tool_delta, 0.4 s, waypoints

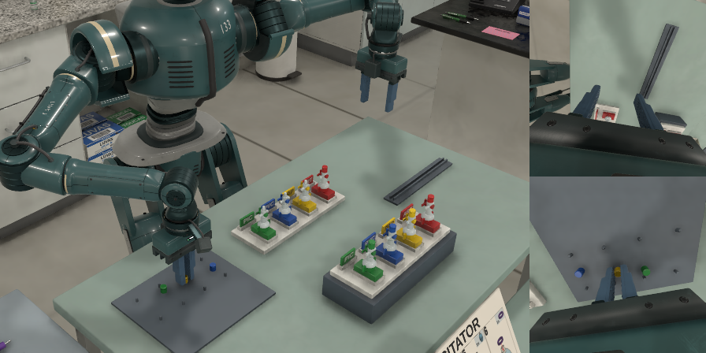R -144 922 1047, 0 100 0, -68 0 -73, 12. L 277 759 1488, 0 100 -1, 73 0 -68, 60. Base. Camera 946, 1 55 84, 100 -1 0

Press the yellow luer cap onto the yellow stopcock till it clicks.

R503442424500500500494 B500500500
